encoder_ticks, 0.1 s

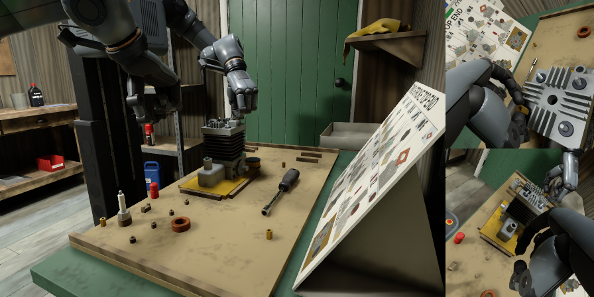R joints 11 62 -12 109 98 -83 -67, 464 -289 216, 0 0 -100, -5 100 0, 0, tips 17 34 107, 25 58 109, 6 44 75, -13 40 67. L joints 28 40 -59 119 23 -64 38, 481 4 177, -2 0 -100, -80 60 1, 2, tips 17 -34 107, 25 -59 108, 6 -45 65, -13 -42 58. Torso joints 800. Base. Camera 848 -650 301, -53 81 -26, 84 54 -5
2171,2748,1910,3284,3159,1100,1287,0,17,34,107,25,58,109,6,44,75,-13,40,67,2368,2498,1382,3397,2313,1315,2479,2,17,-34,107,25,-59,108,6,-45,65,-13,-42,58,800,0,0,2048

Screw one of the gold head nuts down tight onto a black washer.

2172,2748,1909,3283,3158,1100,1286,0,17,34,107,25,58,108,6,44,75,-13,40,67,2312,2368,1378,3362,2068,1103,2771,0,17,-38,108,24,-55,108,6,-44,75,-13,-41,67,800,0,0,2048
